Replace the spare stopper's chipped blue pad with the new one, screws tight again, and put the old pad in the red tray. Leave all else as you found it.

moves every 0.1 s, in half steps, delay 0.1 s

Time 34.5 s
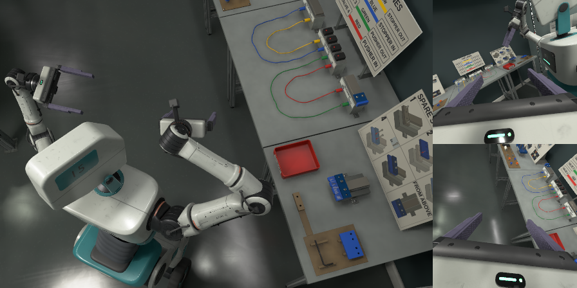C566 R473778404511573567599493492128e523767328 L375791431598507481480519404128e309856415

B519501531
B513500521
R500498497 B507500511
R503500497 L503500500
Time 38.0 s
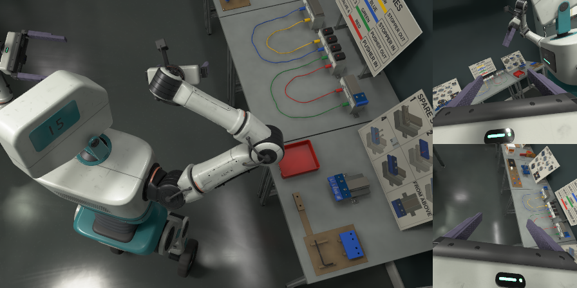C566 R469734418505573568600492501128e526723350 L369747436599507489488520403128e304812414

hold
R500498500
R500498500500500500460 L503500503501500501460
R500498500500500500460 L514514523501494513460
R500500500500500500460 L527532544499484527460
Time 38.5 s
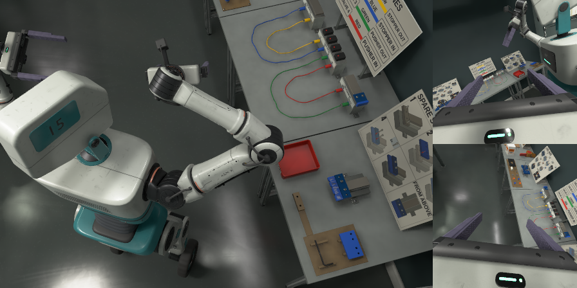C566 R469733418505573568600493501128e526723350 L370747436599508489488520403128e304811414

L540544562483474537460
L547552575466464543460
R500500500500500500460 L546556579459456544460
R500500500500500500460 L541558575461452543461e478418526
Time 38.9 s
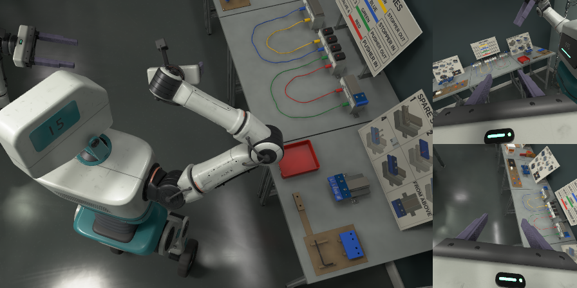C566 R469733418505573568600492501088e526723350 L378756449594533504502505400063e295800415

R500498500500500500460 L537562573462448538500e509438542
R501500501500500500470 L536568575465442536500e526448551
L531574571469434537500e546460559
L529576565475430537500e571470568
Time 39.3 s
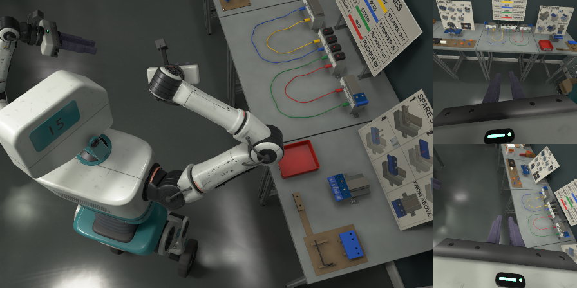C566 R469733418505573568600492500018e526723350 L387771465573564522542483411024e295784424

L526574562480428537500
L524572558486428537500e588466562
L523564551493438530500e572456546
L519552544500452523500e554458531
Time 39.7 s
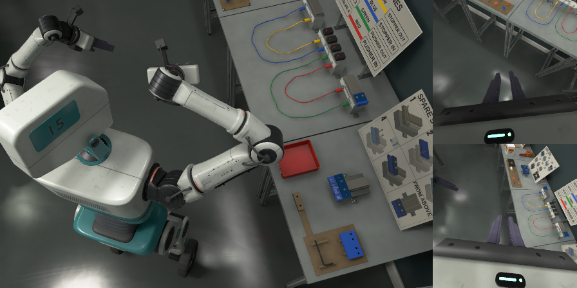C566 R469733418506573568600492500018e526723350 L393788479534585539585490448024e313777438

L514538534500472514500e540478520
L514528523500490506500e520496508
L510518513
hold
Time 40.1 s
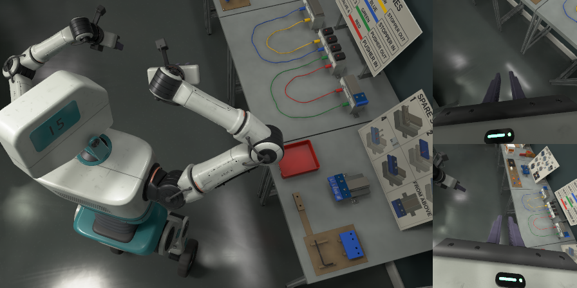C566 R469733418505573568600492501018e526723350 L396797487514589544595500469024e322772443

L500500500501500499500
hold
hold
R501500501
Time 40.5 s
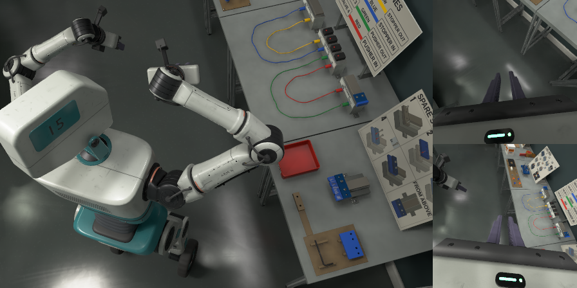C566 R469733418505573568600492501018e526723350 L397798488514588545595500469024e322772443

R503504508499500501500
R506510517499502501500e501510516
R510516530499504501500e503516525
R514522540497504503500e503522531
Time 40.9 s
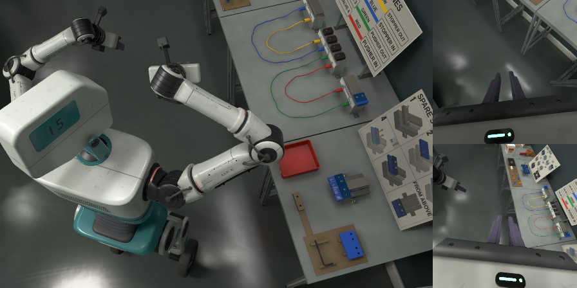C566 R470734420505574568600493500018e526724351 L397798487515588545595500469024e322772443

R517532548496506504500e504530535
R522542555496508504500e504536541
R526550559494508503500e504544547
R527558561493508504500e504552547
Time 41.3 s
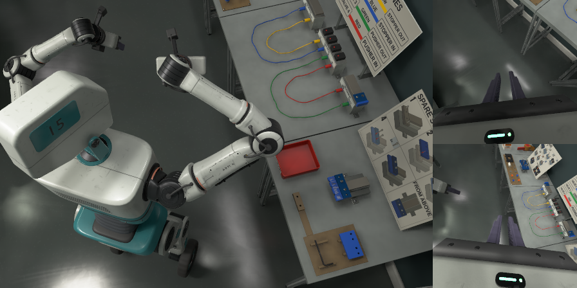C566 R474741430506576565600496496018e527730359 L397797488515588545595500469024e322772443

R529568562493510504500e503560545
R530578561493512504500e502566544
R529584556493512504500e500570540
R530590549492512506500e497570534
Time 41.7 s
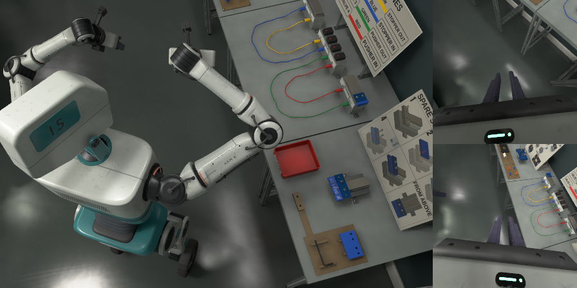C566 R480757444508580559599499488018e528743370 L397798488515588545595500469024e322772443

R529592542490514504500e497572528
R526592534492514503500e496568521
R524588527493512501500e496570516
R523580520493510501500e494564511 Le500496500
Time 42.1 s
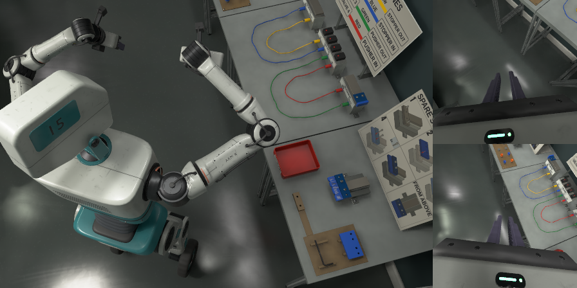C566 R487777453511585552598501478018e528759376 L397798488515588545595500469024e322772443

R518572513492510500500e496552504
R516560507493508499500e496544501
R510546504494506500500e497534500
R506530503497504500500e499524499
